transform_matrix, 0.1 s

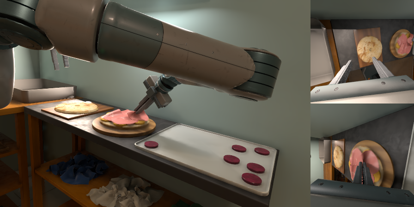R 597 -216 78, 24 66 -71, -24 -67 -70, 3. L 684 291 225, -6 -26 -96, -21 -94 27, 80. Base. Camera -198 -564 307, 92 32 -22, 34 -94 8
right matrix: 0.940 -0.244 0.238 0.597 -0.341 -0.669 0.660 -0.216 -0.002 -0.702 -0.712 0.078; gripper: 0.003
left matrix: 0.976 -0.209 -0.057 0.684 -0.217 -0.940 -0.265 0.291 0.002 0.271 -0.963 0.225; gripper: 0.080
base: 0.000 0.000 0.000

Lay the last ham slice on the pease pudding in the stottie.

right matrix: 0.940 -0.230 0.252 0.600 -0.341 -0.628 0.700 -0.208 -0.003 -0.744 -0.668 0.072; gripper: 0.005
left matrix: 0.976 -0.209 -0.057 0.684 -0.217 -0.940 -0.264 0.291 0.001 0.270 -0.963 0.225
